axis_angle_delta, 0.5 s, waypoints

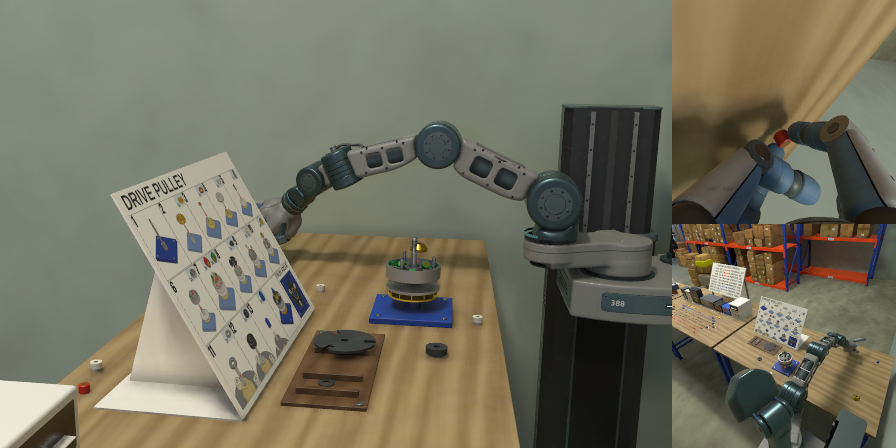R -12 -829 29, -36 -63 -68, -34 -60 73, 53, tips 0 29 121, 19 0 159, 0 100 154, -13 0 159. Base. Camera 1803 -358 473, -97 -15 -21, -15 99 1

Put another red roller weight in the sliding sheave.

position: 0.0 0.0 2.2; rotation: -0.58 -0.68 -0.45 0.2; gripper: 5.3; thumb: 0.0 0.0 0.0; index: -0.3 0.0 -0.1; middle: 0.0 0.0 0.0; ring: 0.4 0.0 -0.2
base: 0.0 0.0 0.0
